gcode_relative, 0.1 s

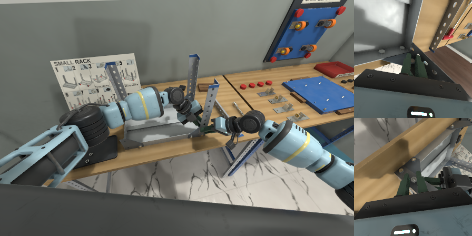R 511 -96 75, 25 67 -70, -22 74 64, 19. L 544 -81 79, -5 -65 -76, 24 -74 63, 12. Base. Head 5 49. Camera 142 6 575, 66 5 -75, 8 -100 0

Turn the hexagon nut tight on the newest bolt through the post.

T1 G91 G1 X0.0 Y-0.3 Z0.0 A-9.3 B-2.5 C0.4 S27.1
T2 G91 G1 X0.0 Y0.0 Z0.0 A0.0 B0.0 C0.0 S0.0
